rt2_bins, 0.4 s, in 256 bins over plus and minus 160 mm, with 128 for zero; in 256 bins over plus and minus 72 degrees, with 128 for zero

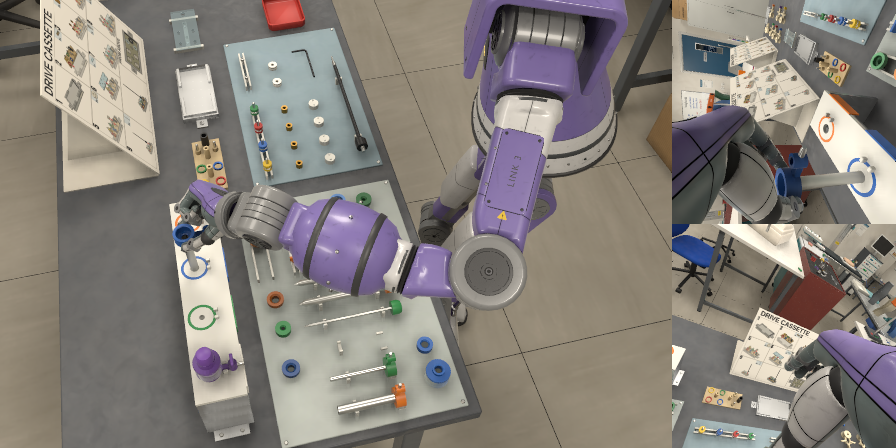R 355 3 480, 0 0 -100, 100 0 0, 96, tips 15 -12 123, 21 106 124, 4 106 125, -13 107 122. L 488 354 223, 64 21 -74, -34 94 -2, 15, tips 15 -26 124, 15 -68 125, 6 -45 63, -10 -44 55. Base. Camera 191 944 1141, 6 -57 -82, -99 -11 0

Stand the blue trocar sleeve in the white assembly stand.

0 128 128 128 128 128 128 0 128 128 128 128 128 128 128 128 128 128 128 128 128 127 89 128 128 128 254 128 128 128 128 128 128 128 128 128 128 128 128 128 128 128
